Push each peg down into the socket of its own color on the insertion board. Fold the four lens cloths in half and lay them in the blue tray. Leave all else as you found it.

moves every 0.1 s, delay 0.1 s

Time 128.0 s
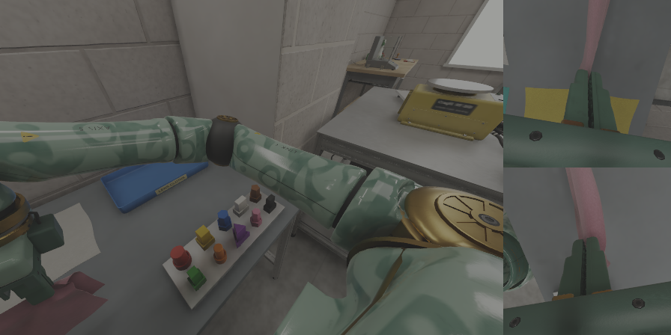C539 R421572268484597484430500571002e485539320 L388571237516597516569500428002e383529157

hold
hold
hold
hold
hold
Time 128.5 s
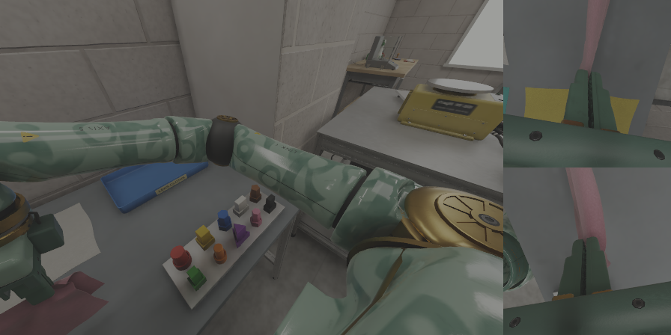C539 R421572268484597484430500571002e485539320 L388571237516597516569500428002e383529157

hold
hold
hold
R501497508501500500500 L499497507500499501500
R500494517502500501500 L499494515501499502500
R499491525503500502500 L499492524503500504500e496489517
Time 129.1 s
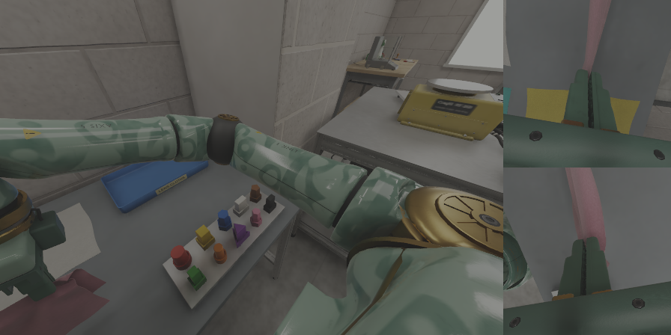C539 R421570271483597485430499571002e486538321 L388570240516597517570501429002e383528160

R499489530504500503500 L498490529504499504500e496489522
R498487534504500504500 L498487533504499504500
R498487537504500504500 L499487536504499505500
R499487539504500504500 L500489537504499505500
R500489538505500505500 L501490537505499505500
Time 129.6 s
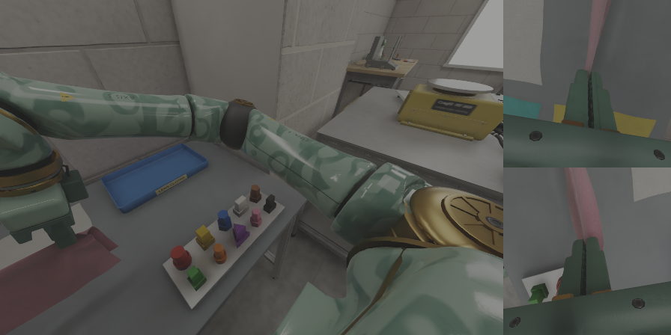C539 R420564289477597491430489571002e493532328 L388564257508597523570511430002e380523173

R501492537505500505500e517498513 L502493538505499505500
R503495538505499505500e517501513 L504495538505499506500
R504497539505499505500 L505497538505499506500
R505498538505500505500 L506498539506499506500
R506498538505500505500 L506498538506499505500
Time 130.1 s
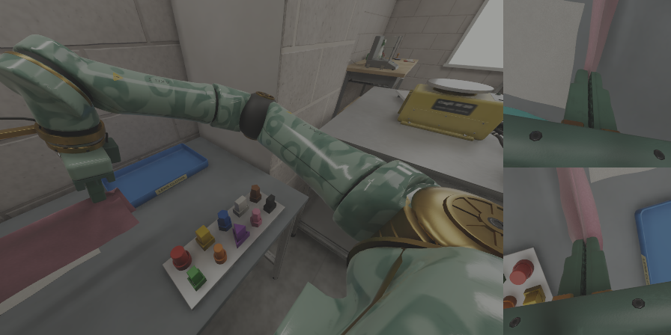C539 R421562309468595499431477568002e503532335 L389562277499595531570523432002e381520189

R505498538506499505500 L506499538505500505500
R505498538506499505500 L506499539505500506500
R505499539505500505500 L506499539506499506500
R505499539505500505500 L507498538506499506500
R505498538505499505500 L507498538506499506500
